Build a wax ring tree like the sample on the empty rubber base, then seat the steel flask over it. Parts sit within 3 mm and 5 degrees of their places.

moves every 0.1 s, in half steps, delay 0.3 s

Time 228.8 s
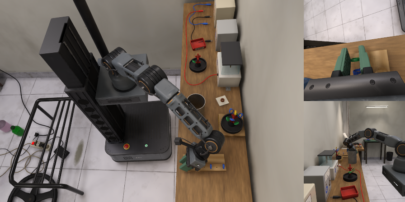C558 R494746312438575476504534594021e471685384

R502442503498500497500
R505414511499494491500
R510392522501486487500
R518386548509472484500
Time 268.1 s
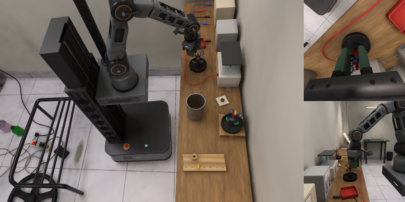C558 R517734460502600500555498583020e447638444

hold
hold
hold
hold
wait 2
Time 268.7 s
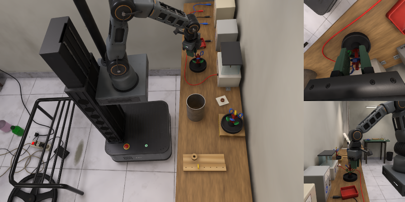C558 R517734460502600500555498583028e447638444

R500484500
R499466496
R498448479501506494500
R497440456504516488500
R494440422507532486500
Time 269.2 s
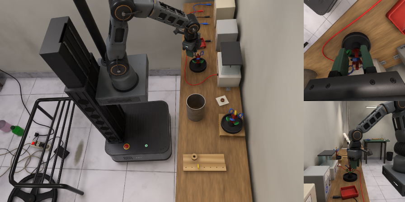C558 R517732460502600500555498583029e445638443

R492446395510546486500
R491456379512560489500
R490464374515568490500
R491474371518574491500
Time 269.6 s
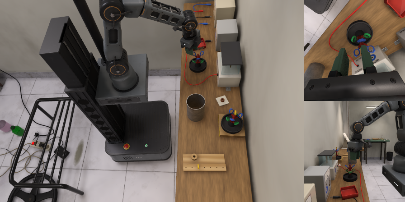C558 R516721451510600503564492576029e436635440

R491482369519580492500
R490488367522582493500
R490494367525584491500
R492500366527584489500
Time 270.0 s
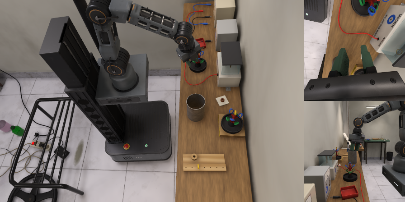C558 R514713425520598507590479537029e427634437

R492504366528584491500
R492510366529582490500
R492514366529578490500
R492520366528574488500
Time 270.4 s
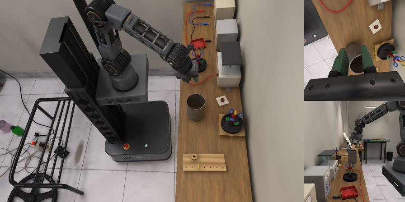C558 R512711397531594510593472476029e429634433

R492526366528570488500
R492532366527566487500
R493538367525560488500
R494544369523554487500
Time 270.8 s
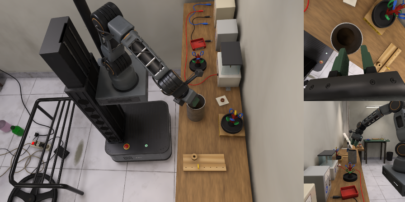C558 R510714366545589509557479421029e437638418

R494548372518548488500
R496556375515540490500
R498562381512532492500
R501568401507522493500
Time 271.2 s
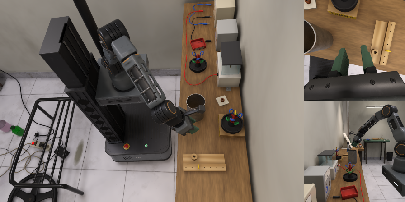C558 R509720342555584504522490403029e441644405

R503566426504514495500
R505552458
R509538482500502500500
R508520497
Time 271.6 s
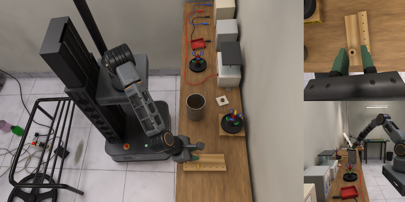C558 R508734316561579498498499400029e445660384

hold
R500502500
R500502500
hold
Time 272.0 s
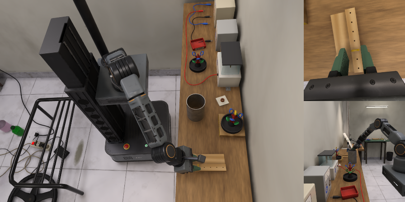C558 R509740312561579498496500400029e447664382

hold
R508510502497500499500
R514520500497502499500
R517524501499502498500
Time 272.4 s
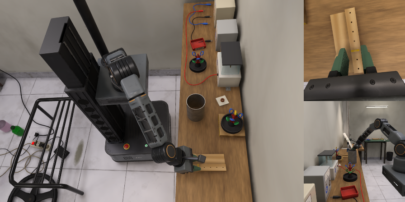C558 R509741312561579497496500400029e447664382

R517522501499502498500
R514516500
R511512498
R504506499
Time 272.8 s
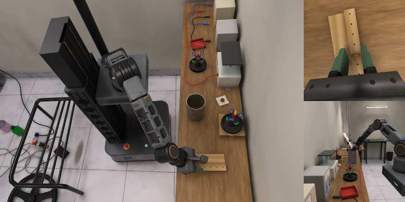C558 R512744312562579496495499400029e448666381

hold
hold
hold
R501500497
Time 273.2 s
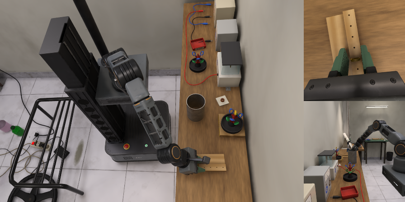C558 R514747312562579495495498400029e450668380

R501500497500500500490
hold
hold
hold
hold
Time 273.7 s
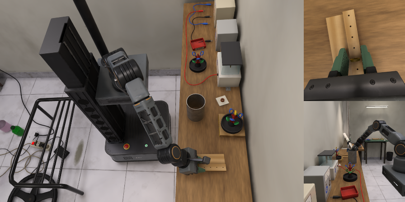C558 R514747311562579495495498400024e450668380

hold
R500490500
R500480500
R499464503497500499500
R502450511497498499500
R505434540497494499500
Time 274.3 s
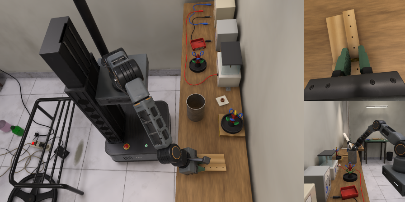C558 R514745311562579495495498400020e449667381

R509424571497488499500
R511424599497482499500
R511430613498478501500
R511438620498474501500
